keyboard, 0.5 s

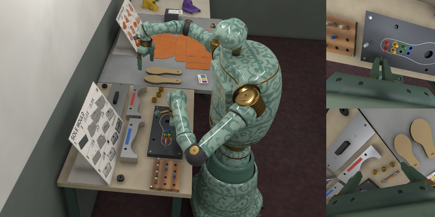R -60 1068 1803, 0 100 0, 53 0 85, 110. L 94 1166 1314, 0 100 -1, 8 1 100, 9. Base. Camera 1262, 2 61 79, 100 -4 0

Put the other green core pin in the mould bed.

L> a18 f22 w65 x9
